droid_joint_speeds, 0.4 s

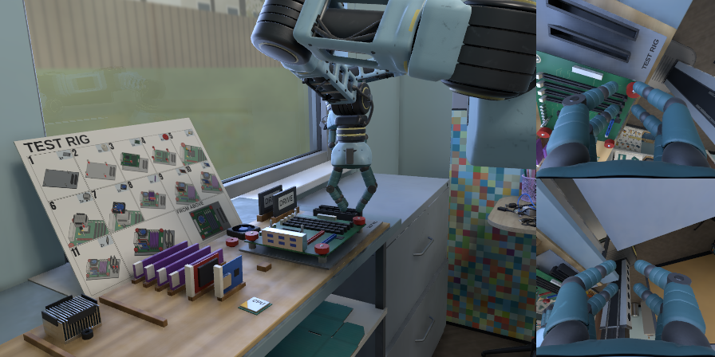R joints 100 49 -111 69 -65 97 -50, 489 -331 132, -35 14 -93, -38 -92 0, 23, tips 19 -20 131, 19 19 131, -19 19 131, -19 -19 131. L joints 104 1 -114 97 -76 69 -72, 364 -50 78, -3 6 -100, -94 -33 1, 18, tips 19 17 131, 19 -17 131, -19 -17 131, -19 16 131. Torso joints 676. Base. Camera -5 783 342, 56 -80 -22, -82 -56 -5

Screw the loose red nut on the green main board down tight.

[0.00, 0.00, 0.00, 0.00, 0.00, 0.00, 0.00, 0.79, 0.000, 0.000, 0.000, 0.000, 0.000, 0.000, 0.000, 0.000, 0.000, 0.000, 0.000, 0.000, 0.14, 0.00, -0.13, 0.03, 0.22, -0.24, 1.88, 0.84, 0.000, 0.000, 0.000, 0.000, 0.000, 0.000, 0.000, 0.000, 0.000, 0.000, 0.000, 0.000, 0.000, 0.000, 0.000, 0.000]
